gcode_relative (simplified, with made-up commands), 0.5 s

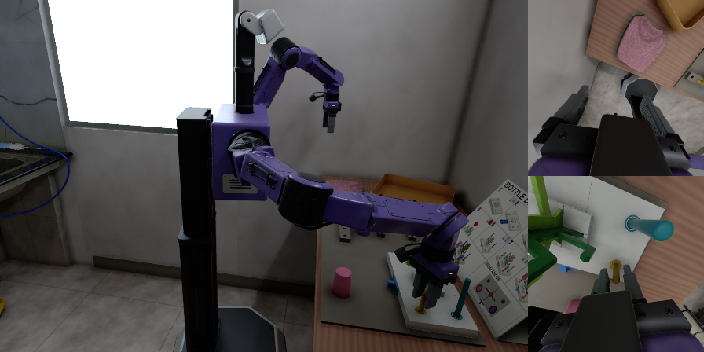R 503 -462 76, 0 1 -100, 32 -95 -1, 28. L 428 402 292, 0 0 -100, 0 -100 0, 94. Base. Camera 71 -1102 639, 4 93 -37, 100 -3 3

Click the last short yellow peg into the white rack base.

T1 G91 G1 X-23.1 Y51.8 Z53.6 A-0.3 B0.2 C-0.1 S30.9
